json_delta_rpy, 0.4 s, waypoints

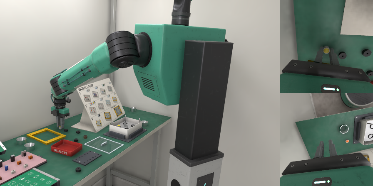R 624 -300 180, 0 0 -100, -49 87 0, 16. L 737 317 19, 0 0 -100, -87 -49 0, 21. Base. Camera -769 688 635, 82 -51 -24, -52 -85 6

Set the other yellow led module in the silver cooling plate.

{"right": {"position": {"x": 0.4, "y": -0.3, "z": -0.4}, "rotation": {"roll": 0.1, "pitch": 0.0, "yaw": 0.0}}, "left": {"position": {"x": -6.4, "y": -0.1, "z": 23.6}, "grip": 0.00}, "base": {"forward": 0.0, "left": -0.2, "turn_left": 0.0}}
